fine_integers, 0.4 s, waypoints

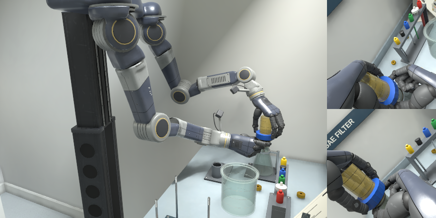R 537 101 143, 82 55 -18, 56 -83 0, 21, tips 14 22 124, 15 71 125, 6 45 63, -10 43 56, -22 41 51. L 539 102 180, 0 1 -100, -70 71 0, 63, tips 16 -8 125, 21 -86 126, 4 -87 125, -12 -82 122, -27 -83 109. Base. Camera 337 -881 555, -19 94 -28, 98 19 -4
53699,10135,14264,-20665,-6267,-17282,2063,1414,2221,12396,1474,7111,12455,634,4457,6316,-968,4314,5565,-2204,4150,5070,53864,10220,18016,-11893,29067,84,6286,1598,-835,12478,2075,-8579,12585,360,-8664,12541,-1229,-8187,12178,-2715,-8318,10882,0,0,0

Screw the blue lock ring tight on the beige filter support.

53784,10104,14251,-20666,-6268,-17281,526,1543,3803,12051,1660,5801,12172,636,4463,6313,-978,4336,5560,-2171,4152,5061,53944,10473,17916,1933,31393,50,4827,1564,-2223,12389,2060,-7793,12574,393,-8093,12498,-1230,-8163,12176,-2716,-8323,10879,8,2,1
